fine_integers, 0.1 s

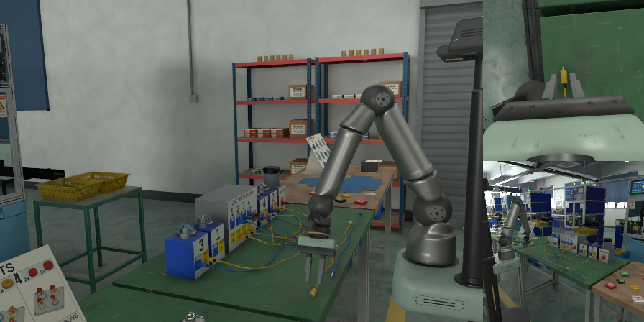R 352 251 44, -1 42 -91, 100 1 0, 24. Base. Camera 52 1442 587, 40 -91 -15, -92 -40 -3
35202,25109,4414,-19652,-19951,-4344,2403,0,0,0

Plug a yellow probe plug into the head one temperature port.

35296,25060,4308,-19678,-19924,-4351,2403,6,-4,2
